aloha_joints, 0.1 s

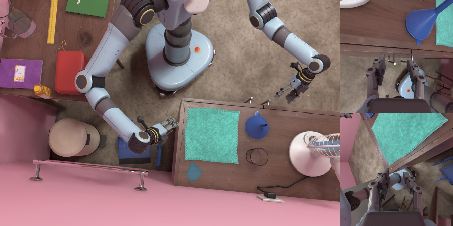R joints 12 64 97 103 -90 -1, 425 -399 905, 9 63 -78, 22 -77 -60, 36. L joints 50 -4 63 29 -96 -33, 649 87 842, 15 -52 -84, -69 -67 29, 56. Torso joints 379. Camera 497 -477 2055, -11 9 -99, 64 77 0
[0.866, -0.067, 1.097, 0.499, -1.676, -0.571, 0.53, 0.212, 1.114, 1.692, 1.790, -1.565, -0.009, 0.34, 0.379]

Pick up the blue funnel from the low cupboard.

[0.841, -0.087, 1.102, 0.639, -1.575, -0.736, 0.53, 0.278, 1.001, 1.642, 1.843, -1.526, -0.099, 0.34, 0.379]
